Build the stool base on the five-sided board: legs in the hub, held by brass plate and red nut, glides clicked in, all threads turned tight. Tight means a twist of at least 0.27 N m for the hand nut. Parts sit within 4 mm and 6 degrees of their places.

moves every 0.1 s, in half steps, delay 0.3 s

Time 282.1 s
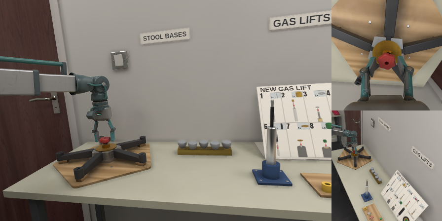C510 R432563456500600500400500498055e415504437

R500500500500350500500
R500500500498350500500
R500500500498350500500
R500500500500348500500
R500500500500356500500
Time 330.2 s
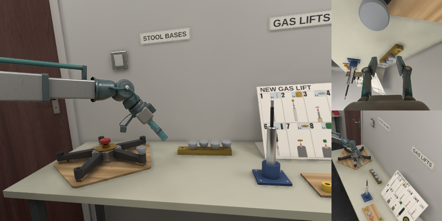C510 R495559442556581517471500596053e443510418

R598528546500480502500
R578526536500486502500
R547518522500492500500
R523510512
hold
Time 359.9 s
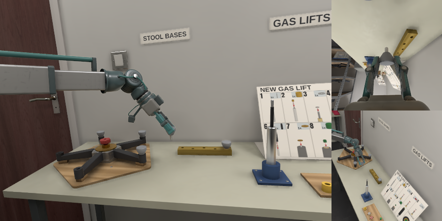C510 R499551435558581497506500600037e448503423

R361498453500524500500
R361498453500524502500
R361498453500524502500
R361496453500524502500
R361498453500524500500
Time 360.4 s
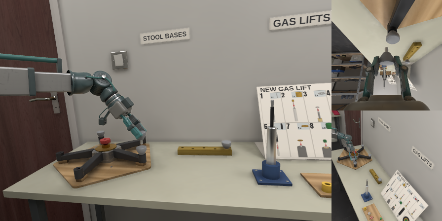C510 R471551426557581488521500598037e422503417

R361500453500522500500
R363506453500522500500
R365520455500522500500
R374534457500522500500
R400548466498518502500
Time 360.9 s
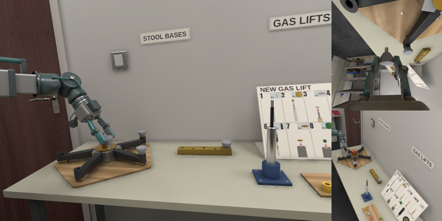C510 R443551417555581479536499593037e398502411

R430554477
R463544487
hold
hold
hold
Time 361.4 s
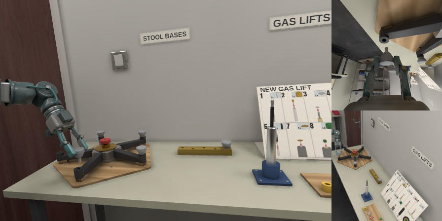C510 R422558410552581472547500588037e379507406

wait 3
R500508500
R500518500
R500526500502502500500
R500530500
R500528500
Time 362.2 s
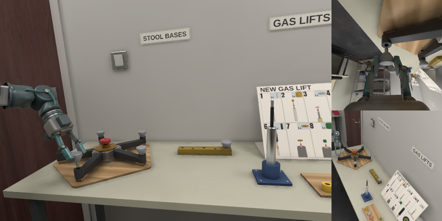C510 R421561409551581472548500588037e377509406

R500526500500500500500
R500518500
hold
hold
hold
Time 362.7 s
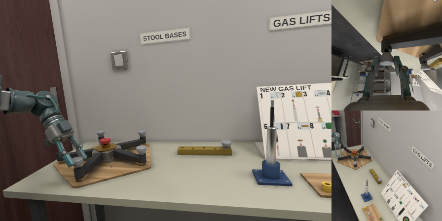C510 R421566409551582472548499588037e378513406

R500502500500500500512
hold
hold
hold
R500492502
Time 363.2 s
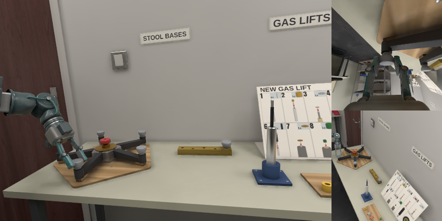C510 R421567409551581472548500588040e378514406

R500480502
R500466500
R502458498
R503464495
R504476497
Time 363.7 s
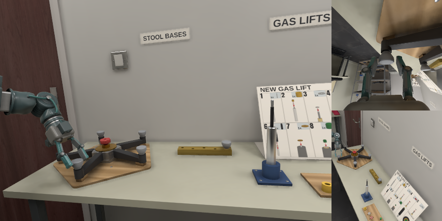C510 R421566409551581472548500588049e378514406

hold
hold
R500498500500500500460
R500500500500500500460
R500500500500500500460
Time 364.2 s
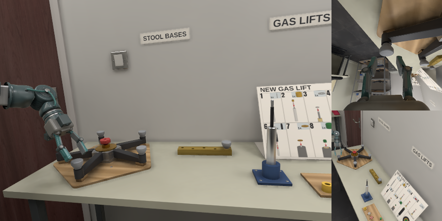C510 R422560409551581472548500588049e378509405

R500500500500500500460
R500500500500500500468
hold
hold
hold
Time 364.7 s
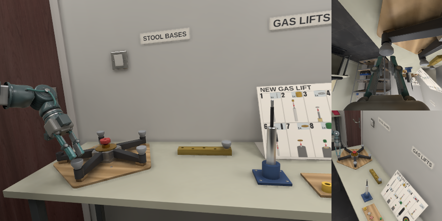C510 R422560409551581472548500588011e378509405

R500504500
R500510500
R500518500
R502522500
R504524499
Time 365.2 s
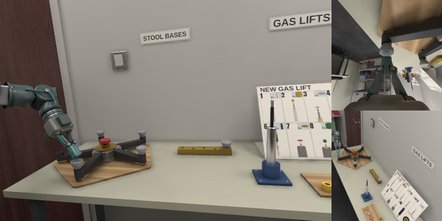C510 R422560409551581472548500588000e378509405

R504524497
R506530497
R506536497
R506538497
hold
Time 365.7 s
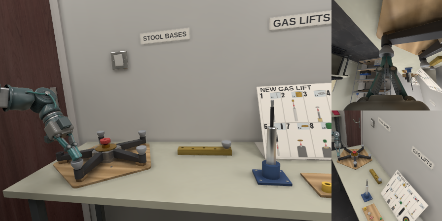C510 R422562409552581472548499588000e378511406

hold
R507536497
R502502502500500500500
hold
hold
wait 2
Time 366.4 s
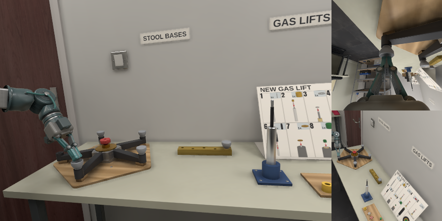C510 R422563409553580472548499588000e377511406

R515484503500498500500
R531466510500496500540
R567462520500490500540
R602470531500484500540
R630486540500480500540
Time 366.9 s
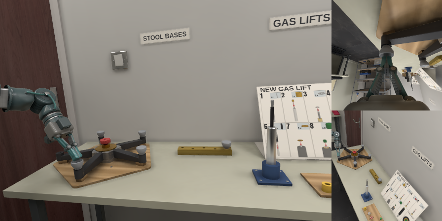C510 R422562409553580472548499588000e377511405

R645496544500480500533
R647502545500478500500
R649506545500478500500
R647510545500478500500
R647512545500478498500
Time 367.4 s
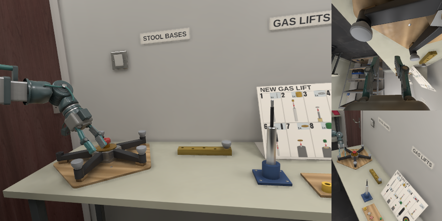C510 R441557415555581478539499592048e393507410

R647512545500478498500
R649512545500476498500
R649512545500476500500
R649512545500478500500
R647512545500478500500
